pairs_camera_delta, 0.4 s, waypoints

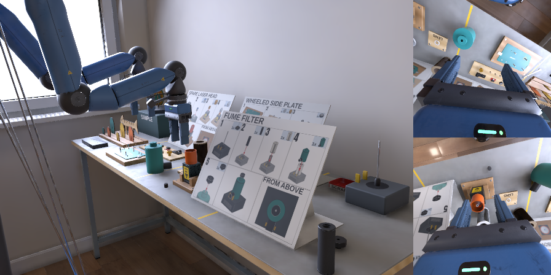R -91 6 1222, 6 97 23, -56 -16 81, 53. L -256 -100 1454, 5 97 23, -76 -11 65, 94. Base. Camera 1208, -5 -97 -23

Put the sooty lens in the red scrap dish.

R: position x=-48 y=+66 z=+18 rotation rx=-0.1 ry=-0.1 rz=+0.3 grip=-26 | L: position x=+0 y=+0 z=+0 | base forward=+0 left=+0 turn_left=+0.0
